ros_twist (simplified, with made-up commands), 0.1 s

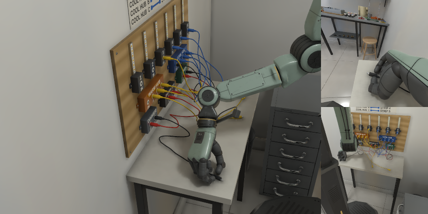R 229 384 2, -41 -4 -91, -3 100 -3, 7, tips 22 38 128, 24 75 131, 8 53 89, -14 48 79. Base. Camera -223 1052 780, 61 -59 -53, -72 -69 -6

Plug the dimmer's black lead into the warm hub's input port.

twist: {linear: {x: -0.001, y: 0.001, z: -0.008}, angular: {x: 0.00, y: 0.00, z: 0.00}}
gripper: {position: 0.005}
thumb: {thumb_x: 0.008, thumb_y: 0.019, thumb_z: -0.005}
index: {index_x: 0.005, index_y: -0.021, index_z: -0.015}
middle: {middle_x: 0.000, middle_y: 0.000, middle_z: 0.000}
ring: {ring_x: 0.000, ring_y: 0.000, ring_z: 0.000}
cmd_vel: {linear: {x: 0.000, y: 0.000}, angular: {z: 0.00}}
